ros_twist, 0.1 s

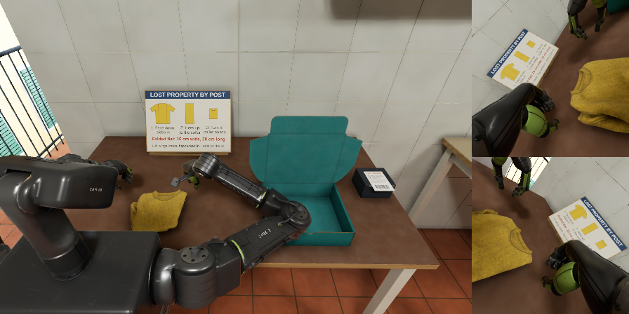R 486 -136 905, 21 1 -98, 80 58 17, 22, tips 15 28 124, 21 66 125, 4 65 125, -12 66 122, -28 68 109. L 482 131 904, 21 0 -98, -80 57 -17, 23, tips 15 -28 125, 21 -66 125, 4 -65 125, -13 -66 122, -28 -68 109. Base. Camera -243 -308 1572, 80 1 -60, 1 -100 -1

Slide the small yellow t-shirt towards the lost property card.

right_twist: {linear: {x: -0.033, y: 0.074, z: -0.020}, angular: {x: 0.06, y: 0.16, z: 0.07}}
right_gripper: {position: 0.023}
right_thumb: {thumb_x: 0.000, thumb_y: 0.000, thumb_z: 0.000}
right_index: {index_x: 0.000, index_y: 0.000, index_z: 0.000}
right_middle: {middle_x: 0.000, middle_y: 0.000, middle_z: 0.000}
right_ring: {ring_x: 0.000, ring_y: 0.000, ring_z: 0.000}
right_little: {little_x: 0.000, little_y: 0.000, little_z: 0.000}
left_twist: {linear: {x: -0.033, y: -0.080, z: -0.014}, angular: {x: -0.03, y: 0.17, z: -0.11}}
left_gripper: {position: 0.023}
left_thumb: {thumb_x: 0.000, thumb_y: 0.000, thumb_z: 0.000}
left_index: {index_x: 0.000, index_y: 0.000, index_z: 0.000}
left_middle: {middle_x: 0.000, middle_y: 0.000, middle_z: 0.000}
left_ring: {ring_x: 0.000, ring_y: 0.000, ring_z: 0.000}
left_little: {little_x: 0.000, little_y: 0.000, little_z: 0.000}
cmd_vel: {linear: {x: 0.000, y: 0.000}, angular: {z: 0.00}}
